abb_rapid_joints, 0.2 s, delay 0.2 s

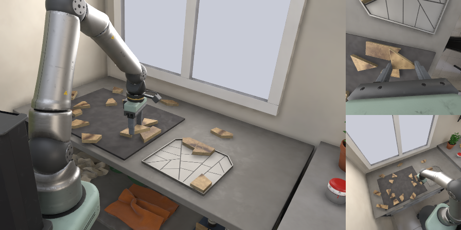R joints -8 19 -26 122 13 41 68, 438 -102 78, 0 0 -100, -100 8 0, 61. Torso joints 532. Base. Camera -553 -440 685, 87 17 -46, 22 -97 6
MoveAbsJ [-8.4,19.2,-26.2,122.4,13.0,40.9,68.3], vmax, fine, tool0;
g_MoveTo 61.4;
Set_torso [531.6];
Set_base [0.0,0.0,0.0];

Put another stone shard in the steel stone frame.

MoveAbsJ [-1.2,16.3,-31.3,128.9,13.7,37.7,65.9], vmax, fine, tool0;
g_MoveTo 51.4;
Set_base [0.0,-0.1,0.0];
